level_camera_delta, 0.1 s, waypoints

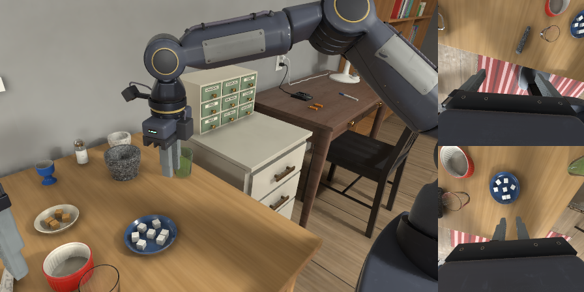R -87 324 494, 0 100 0, 35 0 94, 21. L -200 209 113, 0 100 0, 55 0 83, 110. Base. Camera 529, 2 48 88, 100 -4 0

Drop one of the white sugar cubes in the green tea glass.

R462568499500497501500 L500500500500500500500 B500500500
